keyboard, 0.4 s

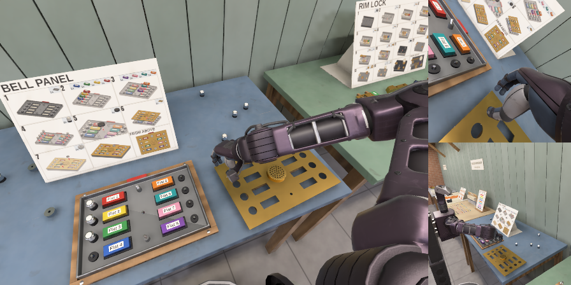R 27 491 329, 0 100 0, -66 0 76, 33, tips 12 16 104, 20 62 105, 5 62 105, -8 34 55, -18 33 50. Base. Camera 560, 0 76 65, 100 0 0

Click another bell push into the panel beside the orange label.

> x1 B 8 -74 0.0
